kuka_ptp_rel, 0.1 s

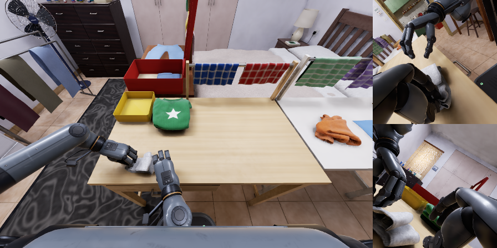R joints -31 9 -62 114 -93 -33 76, 342 106 844, 65 22 -73, 69 22 69, 30, tips 17 24 124, 26 70 125, 6 70 125, -15 71 121. L joints -9 77 -9 122 115 -66 -74, 360 261 796, -5 -17 -98, 4 99 -17, 0, tips 18 -47 118, 25 -60 123, 6 -60 122, -14 -61 121. Torso joints 598. Base. Head 0 50. Camera 127 0 1349, 64 0 -77, 0 -100 0

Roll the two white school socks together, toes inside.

L: PTP_REL {A1 0.22, A2 -0.38, A3 -0.11, A4 -0.31, A5 0.35, A6 -0.26, A7 -0.15}
L: SET_thumb({thumb_x 0.0, thumb_y -0.9, thumb_z -0.3})
